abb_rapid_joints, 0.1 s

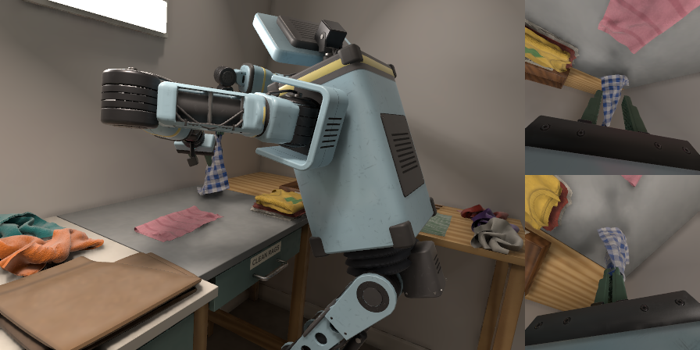R joints 134 16 -99 78 101 -92 97, 565 -82 1094, 13 -9 -99, 59 81 0, 3. L joints 124 66 -106 133 82 -33 8, 438 139 1014, 36 -67 -65, 88 47 0, 35. Torso joints 435. Base. Camera -325 909 1192, 55 -81 -19, -82 -57 7
T_ROB_R: MoveAbsJ [134.4,16.3,-98.9,78.4,100.8,-92.3,96.6], vmax, fine, tool0;
T_ROB_R: g_MoveTo 2.6;
T_ROB_L: MoveAbsJ [123.8,66.5,-106.0,133.2,82.5,-33.0,8.0], vmax, fine, tool0;
T_ROB_L: g_MoveTo 35.0;
Set_torso [434.8];
Set_base [0.0,0.0,0.0];

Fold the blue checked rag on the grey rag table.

T_ROB_R: MoveAbsJ [138.2,15.5,-99.4,78.6,103.7,-94.8,100.1], vmax, fine, tool0;
T_ROB_R: g_MoveTo 3.2;
T_ROB_L: MoveAbsJ [123.6,66.4,-106.1,133.2,82.4,-32.9,7.9], vmax, fine, tool0;
Set_base [0.0,0.1,0.0];
